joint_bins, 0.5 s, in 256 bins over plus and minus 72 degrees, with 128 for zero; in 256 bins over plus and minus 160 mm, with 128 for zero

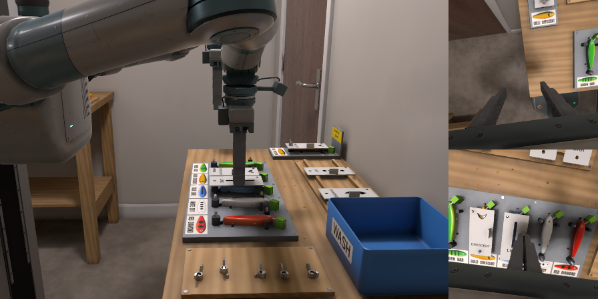R joints 108 29 -109 121 -81 73 -91, 489 -93 43, 0 0 -100, 0 -100 0, 3. L joints 93 63 -73 128 104 -105 68, 449 325 135, 0 0 -100, 2 -100 0, 80. Torso joints 624. Base. Camera 427 -909 350, 4 96 -28, 100 -4 0

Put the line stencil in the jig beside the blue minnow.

127 128 128 128 127 128 128 0 128 128 128 128 128 128 128 160 128 128 128 128
